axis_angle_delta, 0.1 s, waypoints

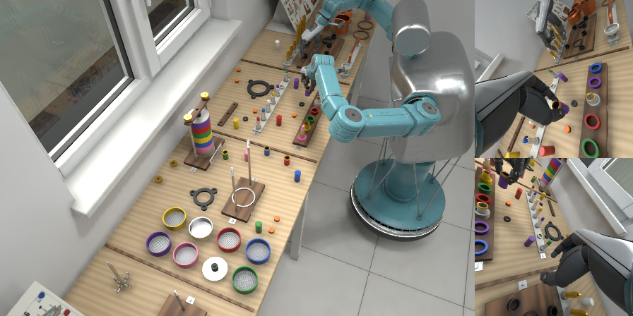R 537 -242 127, -1 0 -100, 87 50 -1, 24, tips 15 20 124, 16 74 126, 6 43 74. L 525 16 132, 0 0 -100, -50 87 0, 8, tips 16 -31 124, 16 -63 125, 7 -45 63. Base. Camera 541 1281 1177, 15 -63 -76, -98 -17 -5

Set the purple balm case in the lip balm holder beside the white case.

right position: 0.0 0.0 0.0; rotation: -0.55 -0.67 0.50 0.8; gripper: 2.5; thumb: 0.0 0.0 0.0; index: 0.0 0.0 -0.1; middle: 0.0 0.0 0.0
left position: -6.1 -8.6 -3.9; rotation: 0.35 0.89 -0.29 0.3; gripper: 0.0; thumb: 0.2 -1.4 -0.4; index: 0.2 1.4 -0.4; middle: 0.0 0.0 0.1
base: 0.0 0.0 0.0
